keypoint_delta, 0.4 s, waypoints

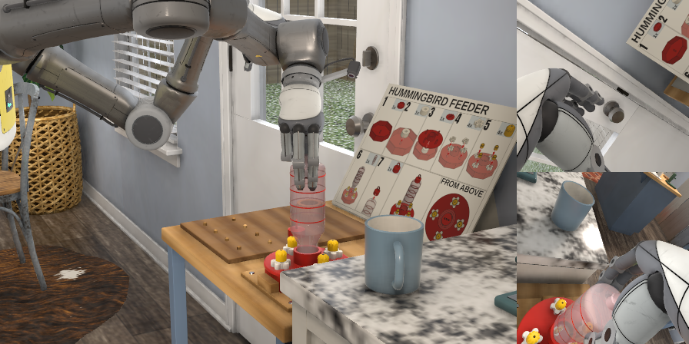R 76 319 1210, 0 100 0, -15 0 -99, 50, tips 13 16 134, 26 82 135, 7 82 135, -11 47 60. L 34 195 1781, 12 95 30, -97 18 -18, 104, tips 9 10 133, 25 -112 135, 6 -113 135, -11 -113 131. Base. Camera 508, 0 25 97, 100 1 0

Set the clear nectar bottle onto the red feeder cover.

R501501500498501496499500505t500499500i500500500m500500500r500500500 L500500500500500500500501500 B500500500
